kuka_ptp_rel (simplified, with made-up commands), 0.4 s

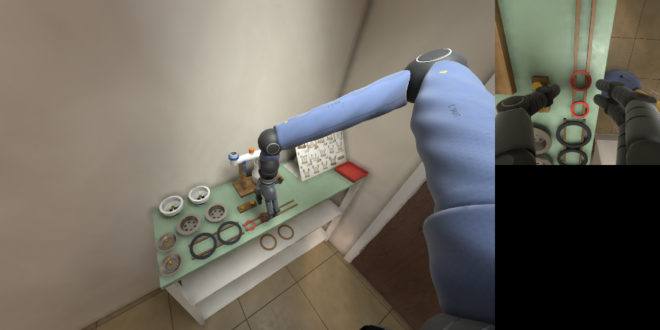R joints 109 34 -124 124 -62 1 -26, 615 -160 76, 0 0 -100, -94 -35 0, 62, tips 0 -43 177, 15 42 178, -15 42 178. Torso joints 729. Base. Head -8 38. Camera 143 -17 717, 78 -10 -62, -13 -99 0

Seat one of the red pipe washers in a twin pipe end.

PTP_REL {A1 -0.50, A2 -0.16, A3 -0.17, A4 0.13, A5 -0.03, A6 -0.47, A7 0.37}
